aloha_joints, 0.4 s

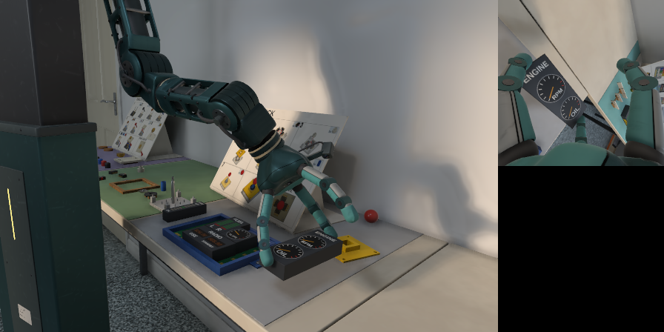R joints 101 15 71 34 -62 46, 11 -528 908, -26 -67 -70, -93 -2 36, 147, tips 0 -87 151, 61 35 156, -76 44 151. Torso joints 832. Base. Camera -470 -682 1122, 84 49 -22, 51 -86 3
[1.769, 0.264, 1.242, 0.587, -1.090, 0.799, 1.00, 0.000, -0.087, 0.151, 0.061, 0.035, 0.156, -0.076, 0.044, 0.151, 0.832, 0.000, 0.000, 0.000]

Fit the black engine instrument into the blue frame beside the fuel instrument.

[1.764, 0.199, 1.368, 0.570, -1.133, 0.837, 0.90, 0.001, -0.077, 0.155, 0.061, 0.036, 0.156, -0.065, 0.035, 0.156, 0.832, 0.000, 0.000, 0.000]
